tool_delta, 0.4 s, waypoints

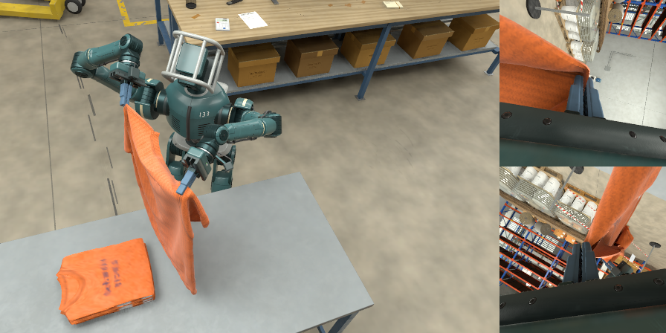R -336 899 1006, 0 47 -88, 69 64 34, 2. L -113 928 676, -42 28 -86, -21 -96 -21, 3. Base. Camera 2407, 7 76 64, 100 -9 0

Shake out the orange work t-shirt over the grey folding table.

R487529492497497512499 L487499531494496502498 B500500500
